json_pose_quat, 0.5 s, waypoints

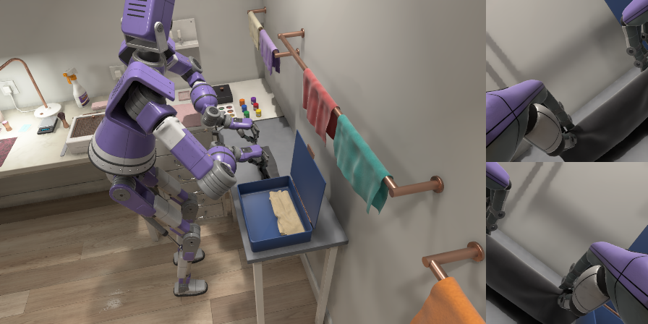R 426 -68 807, 44 7 -89, 88 14 45, 0, tips 15 39 124, 22 52 125, 4 52 125, -13 47 121. L 425 101 805, 44 -7 -89, -88 14 -45, 0, tips 15 -37 124, 21 -52 125, 4 -52 125, -12 -51 121. Base. Camera 232 -1137 1757, 8 75 -65, 99 -16 -6
{"right": {"position": [0.426, -0.068, 0.807], "rotation": [0.150, 0.631, 0.741, 0.177], "gripper": 0.000, "thumb": [0.015, 0.039, 0.124], "index": [0.022, 0.052, 0.125], "middle": [0.004, 0.052, 0.125], "ring": [-0.013, 0.047, 0.121]}, "left": {"position": [0.425, 0.101, 0.805], "rotation": [0.148, -0.633, 0.739, -0.177], "gripper": 0.000, "thumb": [0.015, -0.037, 0.124], "index": [0.021, -0.052, 0.125], "middle": [0.004, -0.052, 0.125], "ring": [-0.012, -0.051, 0.121]}, "base": [0.000, 0.000, 0.000]}

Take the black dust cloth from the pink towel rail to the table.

{"right": {"position": [0.394, -0.068, 0.782], "rotation": [0.171, 0.625, 0.734, 0.203], "gripper": 0.001, "thumb": [0.016, 0.046, 0.122], "index": [0.021, 0.047, 0.123]}, "left": {"position": [0.391, 0.101, 0.781], "rotation": [0.170, -0.627, 0.733, -0.202], "thumb": [0.015, -0.043, 0.122], "index": [0.020, -0.048, 0.124], "middle": [0.004, -0.050, 0.124], "ring": [-0.013, -0.051, 0.121]}}
